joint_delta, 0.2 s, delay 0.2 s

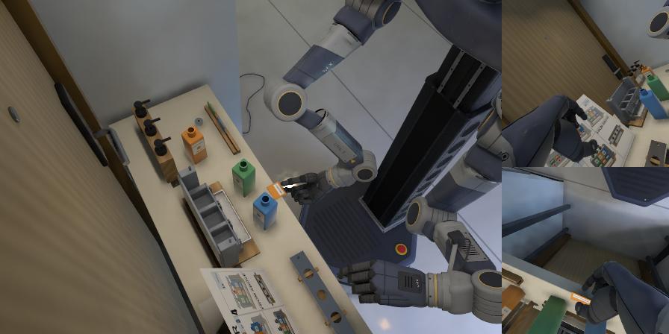R joints -13 57 -136 85 27 -99 -22, 368 -79 3, 92 -39 1, 1 -1 -100, 12, tips 15 27 124, 15 66 126, 6 43 74, -10 40 66, -21 39 60. L joints 20 18 29 112 67 -104 -54, 438 265 254, 44 -37 -82, -63 53 -57, 26, tips 15 -19 124, 15 -75 125, 6 -43 74, -10 -41 66, -21 -39 60. Torso joints 629. Base. Camera 707 345 1058, -23 -44 -87, -87 49 -1

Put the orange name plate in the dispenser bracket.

R504505500497500508494501t500500500i500500500m500500500r500500499l500500500 L500500500500500500500501t500500500i500500500m500500500r500500500l500500500 B500500500
